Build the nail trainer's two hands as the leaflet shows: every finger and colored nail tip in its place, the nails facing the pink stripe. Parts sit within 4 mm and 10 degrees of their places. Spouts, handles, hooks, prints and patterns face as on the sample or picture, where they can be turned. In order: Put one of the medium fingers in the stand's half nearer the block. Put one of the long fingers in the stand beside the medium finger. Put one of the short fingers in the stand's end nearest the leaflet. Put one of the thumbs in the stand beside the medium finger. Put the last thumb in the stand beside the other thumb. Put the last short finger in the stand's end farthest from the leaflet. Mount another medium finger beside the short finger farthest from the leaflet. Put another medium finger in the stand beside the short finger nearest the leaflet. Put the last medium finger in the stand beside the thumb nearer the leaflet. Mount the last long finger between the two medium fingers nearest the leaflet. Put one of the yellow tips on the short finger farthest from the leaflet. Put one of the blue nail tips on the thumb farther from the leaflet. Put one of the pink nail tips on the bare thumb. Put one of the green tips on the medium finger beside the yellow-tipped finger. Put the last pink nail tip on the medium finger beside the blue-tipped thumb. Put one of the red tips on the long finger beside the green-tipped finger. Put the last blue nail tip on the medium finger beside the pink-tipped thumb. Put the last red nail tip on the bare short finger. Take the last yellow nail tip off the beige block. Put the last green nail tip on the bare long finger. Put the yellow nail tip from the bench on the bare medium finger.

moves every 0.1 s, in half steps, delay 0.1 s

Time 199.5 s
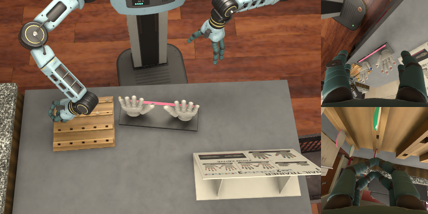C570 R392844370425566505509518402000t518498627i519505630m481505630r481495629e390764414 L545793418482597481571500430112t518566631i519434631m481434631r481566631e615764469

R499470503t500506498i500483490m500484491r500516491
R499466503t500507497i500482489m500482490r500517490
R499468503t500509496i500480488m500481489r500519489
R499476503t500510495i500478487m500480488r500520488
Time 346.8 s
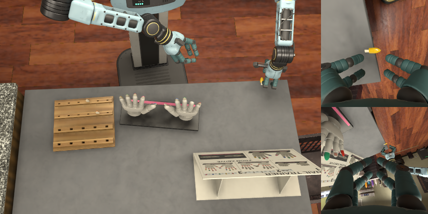C570 R531793409569570485539480590010t519487631i519513631m481512631r481487631e423721416 L622855417501600500516500599039t518528612i519473612m481472612r481528612e617772488

hold
hold
L498496501
hold
hold
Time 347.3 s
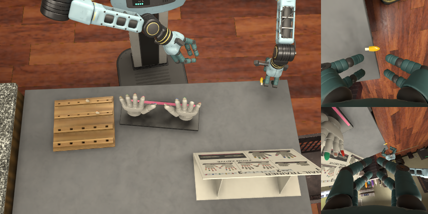C570 R531793409569570485539480590010t519487631i519513631m481512631r481487631e423721416 L622853417501600501516499599039t518528612i519473612m481472612r481528612e617771489

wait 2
Le498508501
Le496512502
Le496520505
Le497522506
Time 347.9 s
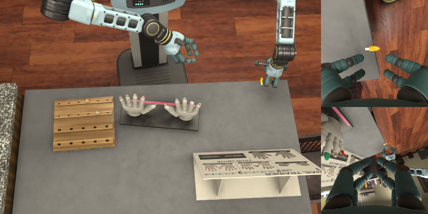C570 R531793409569570485539480590010t519487631i519513631m481512631r481487631e423721417 L622853417501600500516499599039t518528612i519473612m481472612r481528612e617772489

Le496530505
Le495532507
Le493538508
Le490550510
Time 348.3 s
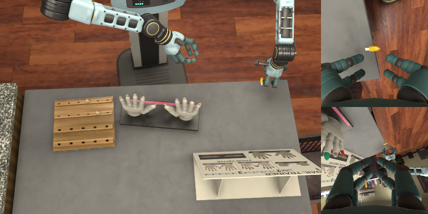C570 R531793409569570485539480590010t519487631i519513631m481512631r481487631e423721417 L622853417500600501516499599039t518528612i519473612m481472612r481528612e616777490

Le483568511
L499498503500500500500e476582511
Le466596509
Le468584504
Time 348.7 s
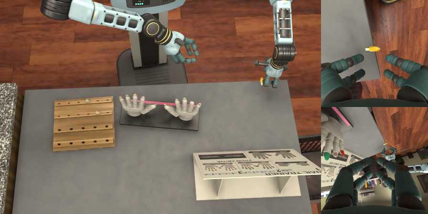C570 R531793409569570485539480590010t519487631i519513631m481512631r481487631e423721417 L622853417500600501516499599039t518528612i519473612m481472612r481528612e613788492

hold
hold
hold
hold
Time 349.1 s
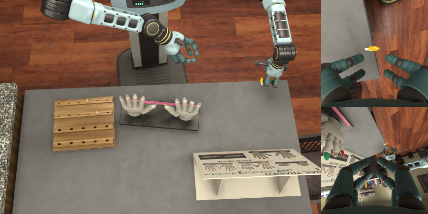C570 R531793409569570485539480590010t519487631i519513631m481512631r481487631e423721417 L622853417500600501516499599039t518528612i519473612m481472612r481528612e611795493

hold
Lt501504505i500495506m500495506r500505506
Lt501515514i500483515m500483515r500517515
Lt502528518i500470518m500470518r500530518
Lt500530514i500470514m500471514r500529514
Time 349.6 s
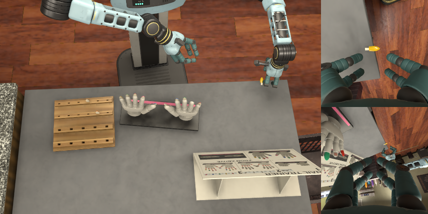C570 R531793409569570485539480590010t519487631i519513631m481512631r481487631e423721417 L622853417500600501516499599058t520537622i519464621m481463621r481537622e611795492

Lt499523505i500480507
Li500487501m500487501r500513501
Li500493500m500493500
Lt499502500
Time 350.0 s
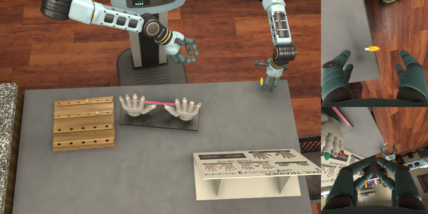C570 R531793409569570485539480590010t519487631i519513631m481512631r481487631e423721417 L622853417500600501516499599112t519565631i519437631m481437631r481563631e611795492

L497498504t500495500i500507500m500507500r500494500
L498498508495498498500t500487500i500513500m500512500r500488500
L499498514489494497500m500512500r500488500
L498496522482492496500t500488500i500511500m500511500r500489500
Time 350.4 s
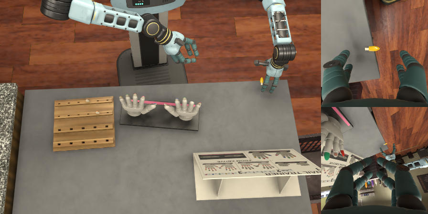C570 R531793409569570485539480590010t519487631i519513631m481512631r481487631e423721417 L622853417501600500516500599098t519557631i519443631m481443631r481558631e611794494

L499496528477490495500t500488500i500512500m500511500r500489500
L498494533469488494500t500487500i500512500m500511500r500489500
L499496539463486491500t500488500i500512500m500511500r500489500
L501496543460482490500t500488500i500511500m500511500r500489500
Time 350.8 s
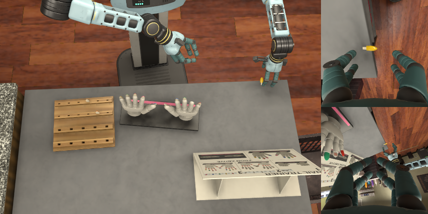C570 R531793409569570485539480590010t519487631i519513631m481512631r481487631e423721417 L622853421503599486510514599070t519542631i519456631m481455631r481545631e607797507

L503498546458480489500t500488500i500512500m500511500r500489500
L503500544458480489500t500488500i500512500m500512500r500489500
L502502542457480487500t500488500i500512500m500512500r500488500
L501504538458482486500t500488500i500512500m500512500r500488500
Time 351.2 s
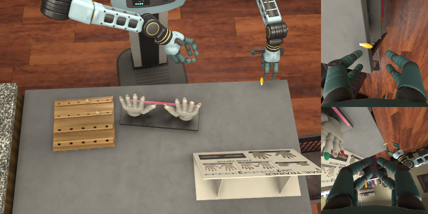C570 R531793409569570485539480590010t519487631i519513631m481512631r481487631e423721417 L622852427511592464501537593043t519528631i519469631m481467631r481533631e594804523

L499504535457482487500t500489500i500513500m500513500r500487500
L498506533458482489500t500495500i500511500m500512500r500487500
L497506531458480489500t500496500i500506500m500506500r500494500
L497508529458480489500t500499500i500502500r500497500
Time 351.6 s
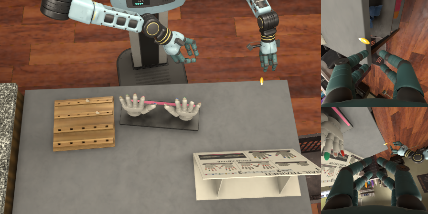C570 R531793409569570485539480590010t519487631i519513631m481512631r481487631e424721417 L623853432521580444495558582019t519517631i519482631m481481632r481519632e577809533

L496510525458480489500t500495499i500506498m500506498r500494498
L496512523458482489500t500499500i500501500m500502500r500498500
L494512519457482487500i500501500m500502500r500498500
L494512519455482488500
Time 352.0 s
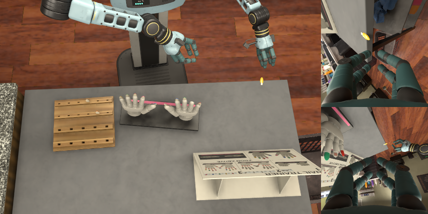C570 R531793409569570485539480590010t519487631i519513631m481512631r481487631e424721416 L623854436532564430491575565012t519514631i519486631m481485631r481515631e562811538

L494514515455480488500
L494514515456480490500
L494514510458480489500
L496514509458480489500
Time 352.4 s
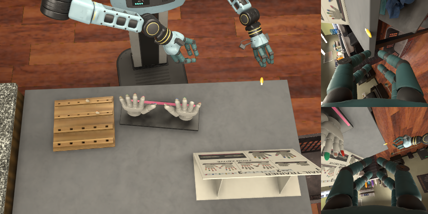C570 R531793409569570485539480590010t519487631i519513631m481512631r481487631e424721417 L623856437543543421490589543014t519515631i519485631m481485631r481515631e556809540

L497516506458480489500
L496516505457482487500
L494516501457482487500
L492514498457482487500
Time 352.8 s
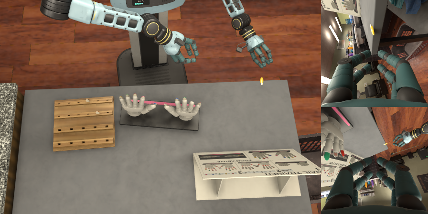C570 R531793409569570485539480590010t519487631i519513631m481512631r481487631e424721417 L622859438553521418492598520014t519515631i519485631m481485631r481515631e561809540

L492512493458482489500
L491510487463484491500
L492510481468488492500
L492508481477492495500
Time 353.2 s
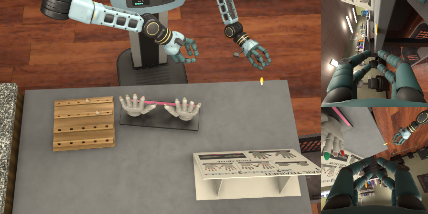C570 R531793409569570485539480590010t519487631i519513631m481512631r481487631e424721417 L622861437562500421497600497014t519515631i519485631m481485631r481515631e561815534

L494506485485494497500
hold
L498502496
hold
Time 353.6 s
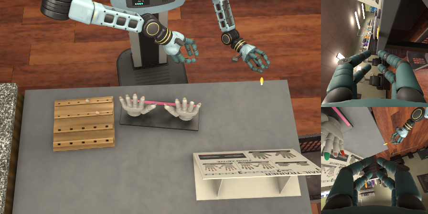C570 R531793409569570485539480590010t519487631i519513631m481512631r481487631e424721417 L621861434564492424499599488014t519515631i519485631m481485631r481515631e560818530

hold
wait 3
L497498495
L497500486
L495500475
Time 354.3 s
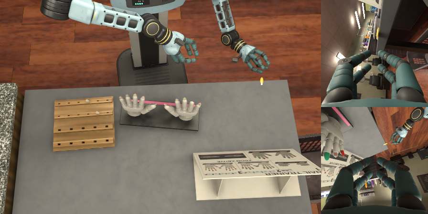C570 R531793409569570485539480590010t519487631i519513631m481512631r481487631e424721417 L621862434564492424499599488014t519515631i519485631m481485631r481515631e560819530

L494500469
L493500467
L494500472
L495500478
